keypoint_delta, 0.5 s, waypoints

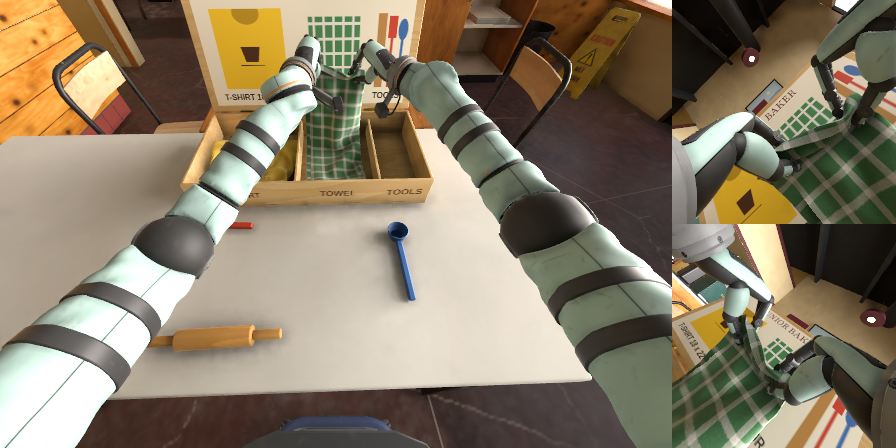R 42 248 606, -46 62 64, -37 -78 50, 0, tips 15 27 104, 21 39 105, 3 39 105. L -43 237 607, 8 61 79, -6 80 -60, 0, tips 13 -26 104, 19 -37 104, 4 -37 104. Base. Head 0 36. Camera 1211, 0 80 60, 100 0 0

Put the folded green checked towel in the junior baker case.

R499526499504505496504506497t499513496i495490495m501495497 L502526498499506495500507496t501486496i497507496m500504498 B500500500 E500500
